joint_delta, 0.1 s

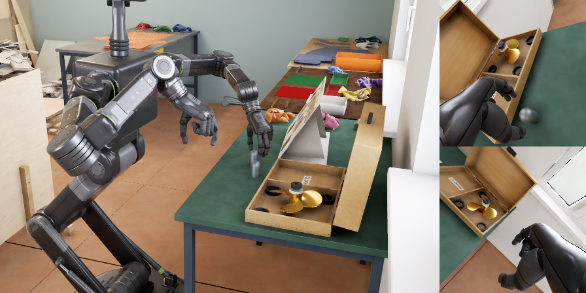R joints 71 63 -38 131 75 -96 45, 391 -237 1082, 0 0 -100, 97 23 0, 41, tips 15 8 124, 15 85 126, 6 43 74, -10 40 66, -21 39 60. L joints 84 64 -92 119 71 -47 18, 437 195 901, 0 0 -100, -75 66 0, 56, tips 15 -11 124, 24 -82 125, 7 -83 125, -10 -40 66, -22 -39 59. Torso joints 284. Base. Camera 875 -1418 1556, -32 88 -36, 94 34 2

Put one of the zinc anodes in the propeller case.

R500500500500500500500501t499499500i500500500m500500500r500500500l500500500 L472494492489468525506500t500500500i500500500m500500500r500500500l500500500 B500500500
